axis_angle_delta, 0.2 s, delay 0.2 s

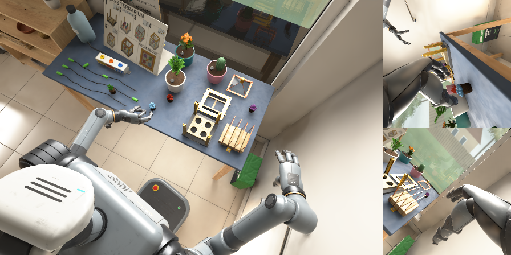R 513 -330 1160, 31 6 -95, 85 43 30, 96, tips 17 -13 122, 29 106 123, 6 107 125, -18 107 121. L 428 326 923, 89 6 -45, -9 100 -4, 60, tips 17 -8 124, 27 -85 125, 6 -85 125, -13 -40 67. Base. Camera 209 -131 1924, 28 19 -94, 62 -79 3

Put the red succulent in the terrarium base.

right position: 0.0 0.0 0.0; thumb: 0.0 0.0 0.0; index: 0.0 0.0 0.0; middle: 0.0 0.0 0.0; ring: 0.0 0.0 0.0
left position: 0.6 -0.2 1.4; rotation: -0.14 0.99 -0.01 2.2; gripper: 5.4; thumb: 0.0 -0.4 0.0; index: 0.0 0.5 0.0; middle: 0.0 0.5 0.0; ring: 0.0 0.0 0.0
base: 0.0 0.0 0.0
